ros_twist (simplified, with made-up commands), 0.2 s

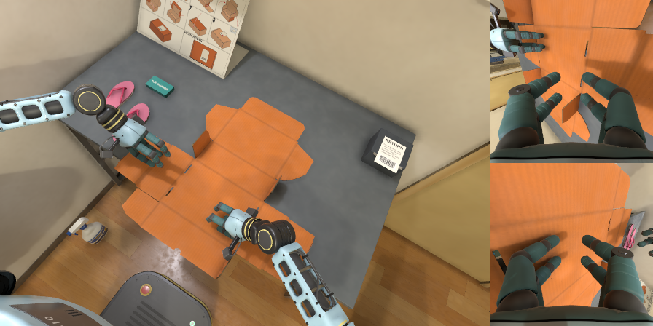R 442 -36 792, 0 67 -74, 0 74 67, 31, tips 19 -25 131, 19 23 131, -19 23 131, -19 -24 131. L 476 193 865, 7 -69 -72, -5 71 -70, 30, tips 19 23 131, 19 -23 131, -19 -23 131, -19 23 131. Base. Camera 273 -131 1564, 42 15 -90, 52 -85 11

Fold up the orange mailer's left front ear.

right_twist: {linear: {x: 0.000, y: 0.000, z: 0.000}, angular: {x: 0.00, y: 0.00, z: 0.00}}
right_gripper: {position: 0.041}
right_thumb: {thumb_x: -0.004, thumb_y: 0.006, thumb_z: -0.002}
right_index: {index_x: 0.000, index_y: 0.000, index_z: 0.000}
right_middle: {middle_x: 0.000, middle_y: 0.000, middle_z: 0.000}
right_ring: {ring_x: 0.000, ring_y: 0.000, ring_z: 0.000}
left_twist: {linear: {x: -0.246, y: 0.082, z: -0.096}, angular: {x: -0.07, y: 0.01, z: -0.17}}
left_gripper: {position: 0.030}
left_thumb: {thumb_x: 0.000, thumb_y: 0.000, thumb_z: 0.000}
left_index: {index_x: 0.000, index_y: 0.000, index_z: 0.000}
left_middle: {middle_x: 0.000, middle_y: 0.000, middle_z: 0.000}
left_ring: {ring_x: 0.000, ring_y: 0.000, ring_z: 0.000}
cmd_vel: {linear: {x: 0.000, y: 0.000}, angular: {z: 0.00}}
